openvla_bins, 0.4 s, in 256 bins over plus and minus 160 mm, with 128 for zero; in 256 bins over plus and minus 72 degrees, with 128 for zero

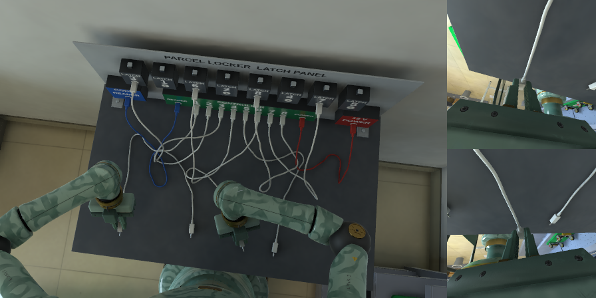R 49 255 1110, 13 65 75, 97 -24 4, 13. L -295 214 1123, 0 68 73, 100 0 0, 13. Base. Camera 1203, 0 -21 -98

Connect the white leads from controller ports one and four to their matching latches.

88 117 87 128 140 184 0 174 111 87 129 119 81 0 128 128 128
